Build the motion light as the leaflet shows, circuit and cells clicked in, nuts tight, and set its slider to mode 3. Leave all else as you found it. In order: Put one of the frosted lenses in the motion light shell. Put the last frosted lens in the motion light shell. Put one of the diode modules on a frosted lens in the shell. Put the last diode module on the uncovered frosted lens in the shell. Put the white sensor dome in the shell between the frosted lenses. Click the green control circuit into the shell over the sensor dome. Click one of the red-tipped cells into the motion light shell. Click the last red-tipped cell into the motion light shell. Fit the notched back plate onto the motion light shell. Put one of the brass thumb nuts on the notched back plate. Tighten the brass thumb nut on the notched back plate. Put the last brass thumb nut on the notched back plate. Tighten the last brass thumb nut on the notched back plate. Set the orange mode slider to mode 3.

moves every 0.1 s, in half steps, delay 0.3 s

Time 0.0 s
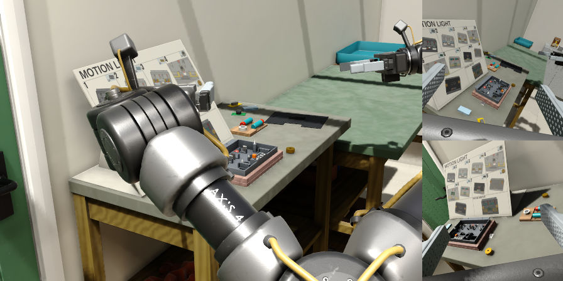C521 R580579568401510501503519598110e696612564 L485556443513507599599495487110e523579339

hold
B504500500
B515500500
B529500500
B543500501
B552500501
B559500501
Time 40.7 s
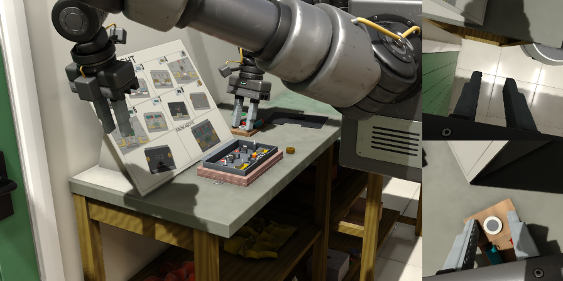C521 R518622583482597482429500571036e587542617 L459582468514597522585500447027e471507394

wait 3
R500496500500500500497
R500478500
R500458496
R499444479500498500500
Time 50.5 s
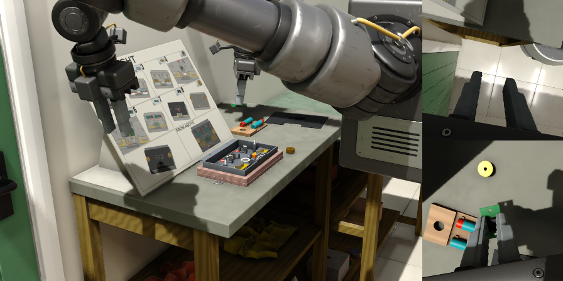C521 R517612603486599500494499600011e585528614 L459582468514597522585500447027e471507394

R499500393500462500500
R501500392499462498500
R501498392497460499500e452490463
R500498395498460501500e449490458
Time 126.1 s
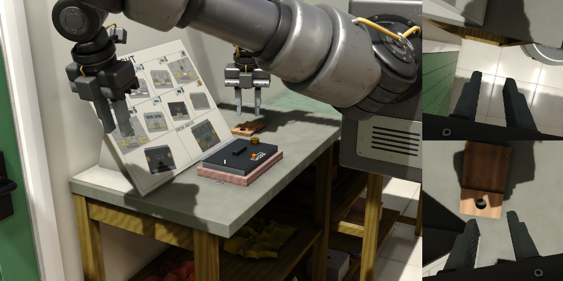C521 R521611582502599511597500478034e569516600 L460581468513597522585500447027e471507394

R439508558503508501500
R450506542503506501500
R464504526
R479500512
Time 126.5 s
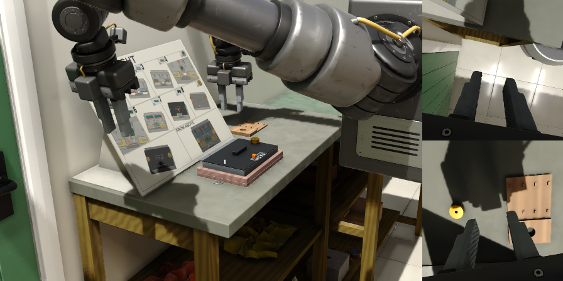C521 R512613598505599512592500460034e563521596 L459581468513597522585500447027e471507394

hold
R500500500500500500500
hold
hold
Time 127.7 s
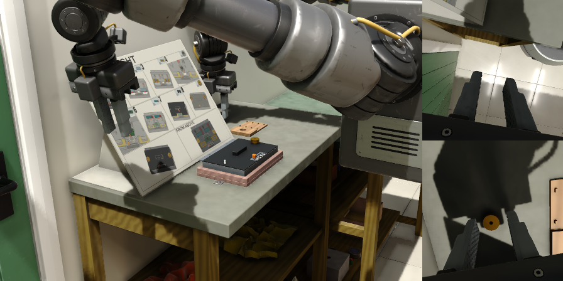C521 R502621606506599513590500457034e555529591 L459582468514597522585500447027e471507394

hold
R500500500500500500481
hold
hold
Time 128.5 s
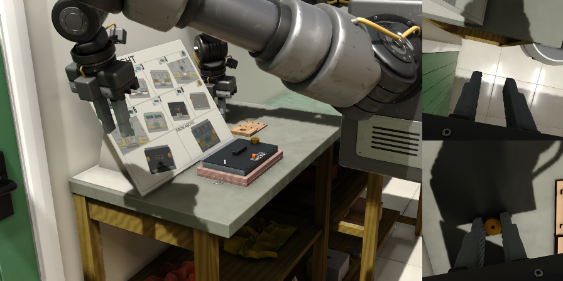C521 R502624607506599513590500457019e555531591 L459582468514597522585500447027e471507394

R506442494
R517428485e521442504
R538436466500496500500e539438518
R562464444500488500500e552450532
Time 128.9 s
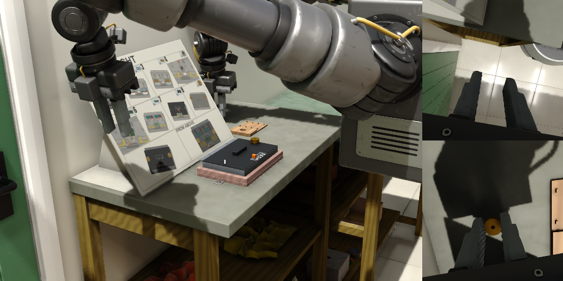C521 R502620606506599513590500457019e556529591 L459582468514597522585500447027e471507394

R578488432500484500500
R581498426499484498500
R575500420499486498500
R569502412499486498500
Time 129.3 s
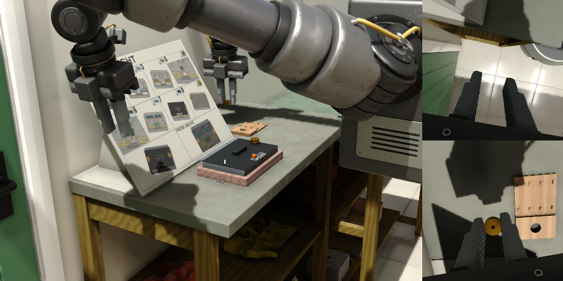C521 R510609600505599514592501460019e563518595 L459582468514597522585500447027e471507394

R552500404499484498500e497486490
R532500394499482498500e474484472
R507502388499480498500e451490453
R484502388499478498500e439490437
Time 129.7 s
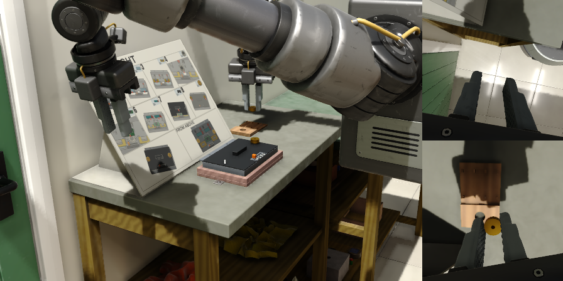C521 R527609581503599514596501472019e571514600 L459582468514597522585500447027e471507394

R467502391499480498500e436478417
R456500396498482501500e438480409
R452500401498482501500e443492413
R451500399500482500500
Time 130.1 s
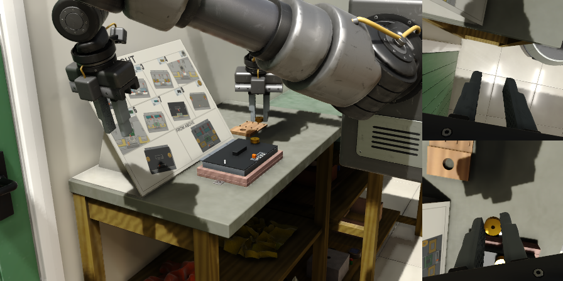C521 R527609558502599515599500486019e562511591 L459582468513597522585500447027e471507394

R451500399500482500500
R451500399498482501500
R455500406498484501500
R459500417500484500500
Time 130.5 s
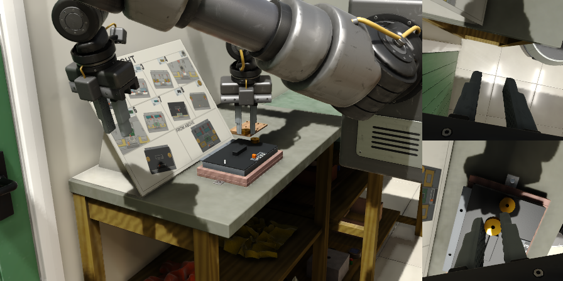C521 R517609537500599515600500499019e549509572 L459581468513597522585500447027e471507394

R469502437500488500500
R480506459499492503500
R489510478
R496510493
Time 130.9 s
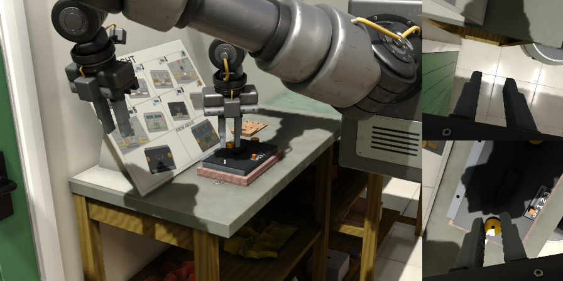C521 R508609518499599514599499511019e541511554 L459582468514597522585500447027e471507394

R498506501500500500500
hold
hold
hold
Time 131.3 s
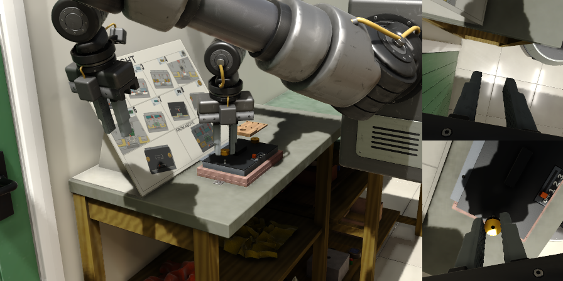C521 R506611514498599514599501513019e539513548 L459582468514597522585500447027e471507394

R501502502
R501504502500502500500
R501506502
R501508502
R501512502
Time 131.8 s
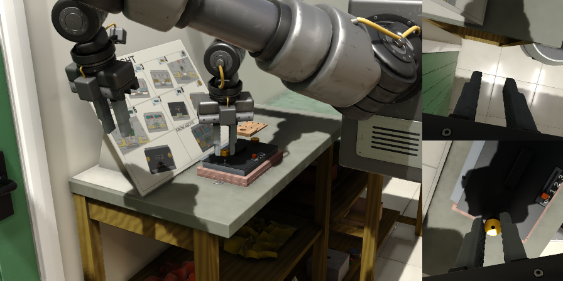C521 R506611514498599514599500513019e539514548 L459582468514597522585500447027e471507394

R500512500
R500510500
R500510500
R501510502
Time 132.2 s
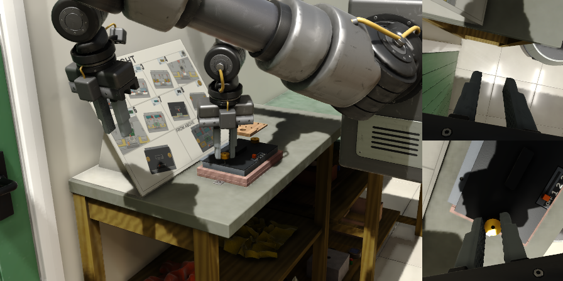C521 R506614514498599514599500513019e538515549 L459582468514597522585500447027e471507394

hold
hold
R500502500500500500510
R500502500500500500508
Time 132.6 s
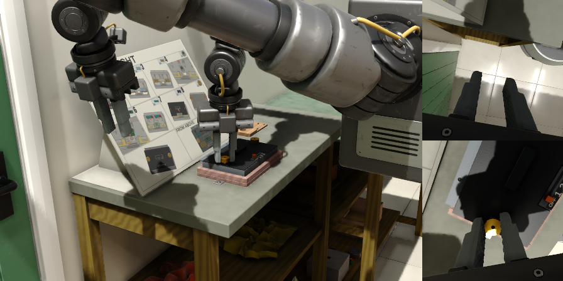C521 R506615514498599514599500513019e538517549 L459582468513597522585500447027e471507394

hold
hold
R500500500497500499500
R502500499493500500500
R502502499487500498500
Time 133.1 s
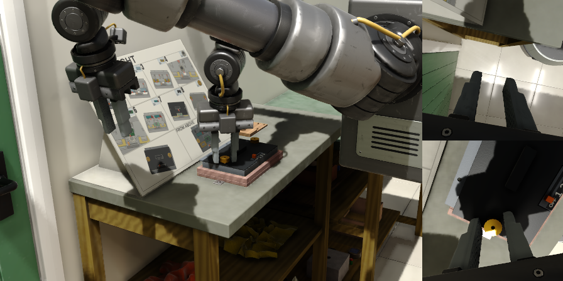C521 R505616514498599514599500513027e538517549 L459582468514597522585500447027e471507394

R499502498485500498500
R499500498485500498500
R501500497487500498500
R502500496492484498500
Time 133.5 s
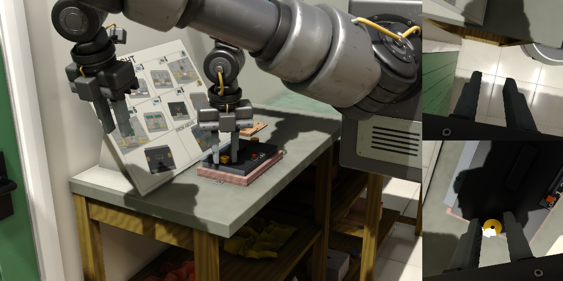C521 R506616514498600510599500512027e538518552 L459582468514597522585500447027e471507394

R502500499497444499500
R500500500500410500500
R500500500500396500500
R500500500500394500500
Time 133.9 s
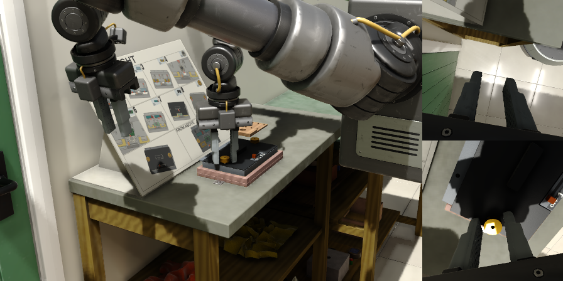C521 R506616514500600500598500521027e539519557 L459582468514597522585500447027e471507394

R501498502500394500500e506472483
R500500500500394500500
R500500500500394500500
R500500500500394500500e501492495
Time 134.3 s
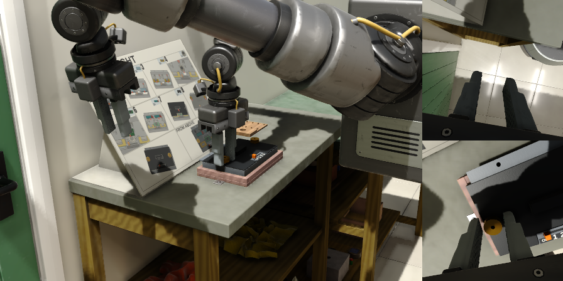C521 R506616514500600500558500582027e540515555 L459582468514597522585500447027e471507394

R501498502500392500500
R501500502500394500500e499502503
R500500500500394500500
R499500498500394500500e499506503
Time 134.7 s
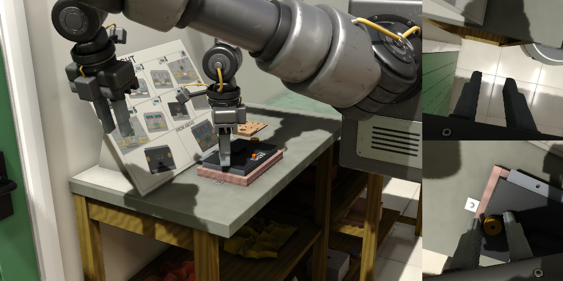C521 R505616514500600500485500599027e541511552 L459581468513597522585500447027e471507394

R500500500500394500500
R500500500500394500500e499502503
R501498502502394499500
R502498499500394500500e499504503
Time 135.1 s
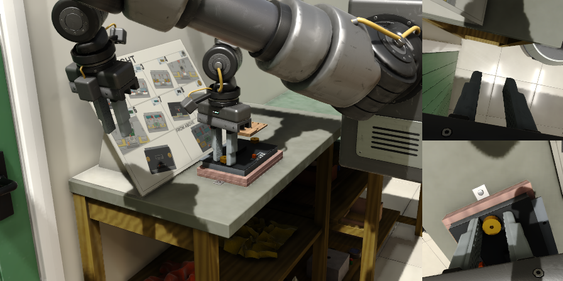C521 R505616514499600500420500560027e541511552 L459582468514597522585500447027e471507394

R502500499500392500500
R500500500500410500500e499504503
R500500500500448500500
R500500500
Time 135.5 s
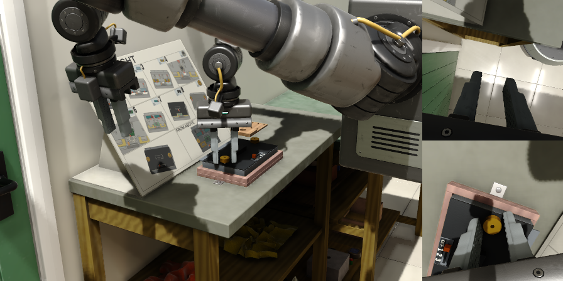C521 R506616514500600500400500497027e541511552 L459582468514597522585500447027e471507394

R501500502
hold
R500500500500500500488
R500500500
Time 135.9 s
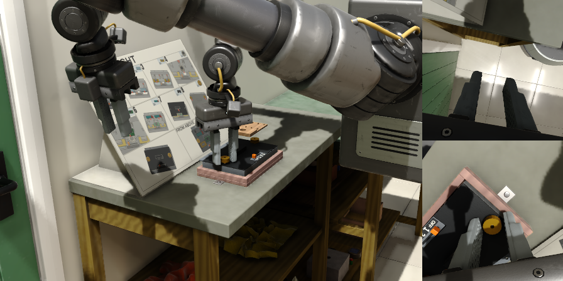C521 R506616514500600500410500457027e541511552 L459582468514597522585500447027e471507394

hold
hold
R500500500500516500500
R500500500500556500495
R500500500500592500500
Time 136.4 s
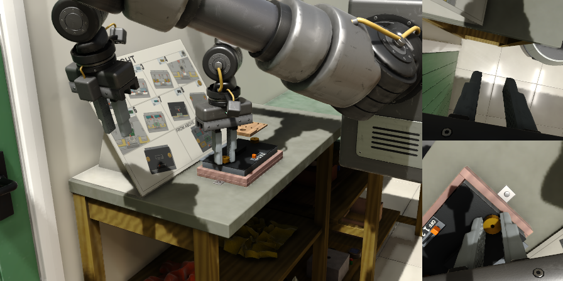C521 R506616514500600500410500457019e541511552 L459582468514597522585500447027e471507394

R500500500500608500500
R500500500500608500500
R500500500500608500500
R500500500500608500500
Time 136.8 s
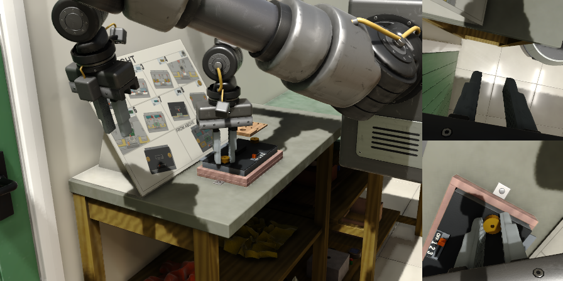C521 R506616514500600500400500491019e540513554 L459582468514597522585500447027e471507394

R500500500498610501500
R498500501498610501500
R498500501500610500500e497518507
R498500501500608500500
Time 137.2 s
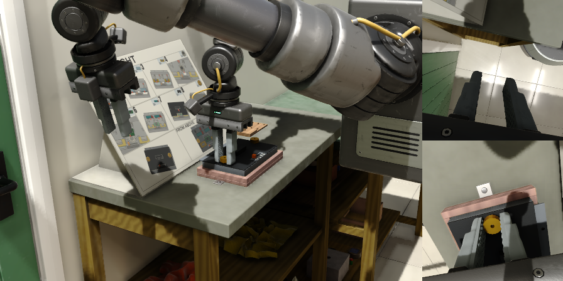C521 R506616514500600501423500564019e539519557 L459582468513597522585500447027e471507394

R498500501500608500500
R498500501500608500500e499506503
R498500501501610502500
R498500501501608502500e502492499
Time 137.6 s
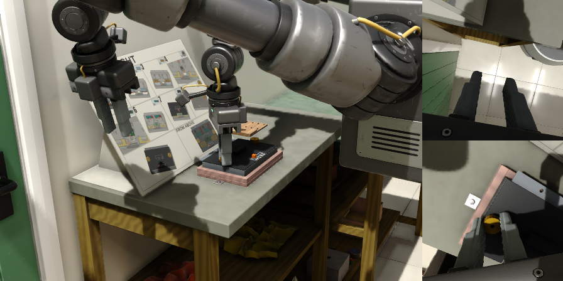C521 R506616514500600500491500600019e539524560 L460581468513597522585500447027e471507394

R498500501500608500500e502494499
R498500501500610500500e502494499
R499498503500610500500e501498502
R499498503501608502500e500498500
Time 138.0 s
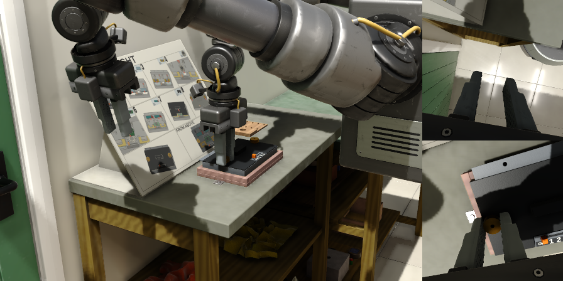C521 R506616513500600500564500577019e538525560 L460582468513597522585500447027e471507394

R499500503501608502500e500498500
R498500501500608500500e500500500
R498498501500610500500e502494499
R498498501501610502500e500500500
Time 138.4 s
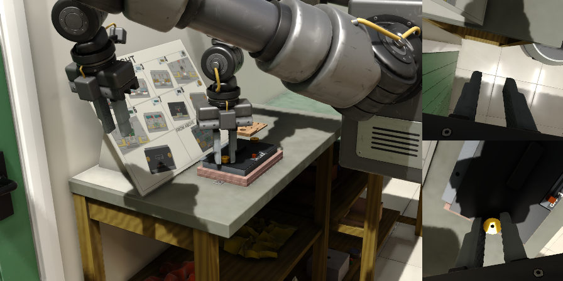C521 R506616514500600500600500508019e539525560 L459581468513597522585500447027e471507394

R500498500501608502500e500498500
R500498500500608500500e501496502
R500498500500608500500
R500498500501594502510
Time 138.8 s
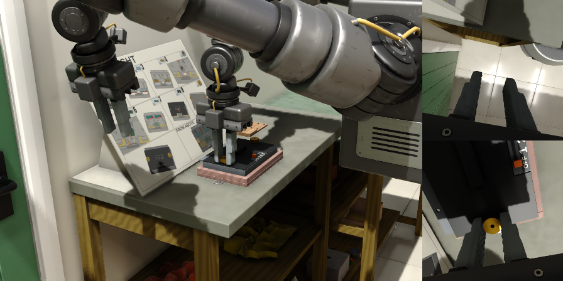C521 R506616514500600500576500435019e539525560 L459582468514597522585500447027e471507394

R500500500501554502508
hold
hold
R502500499500482500500e501488495
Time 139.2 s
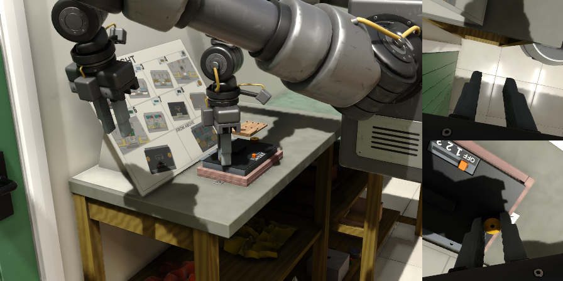C521 R506616514500600500512500401019e538527561 L459582468514597522585500447027e471507394

R500500500500440500500
R500498500500404500500
R503498501500388500500
R501500502500386500500e504470488
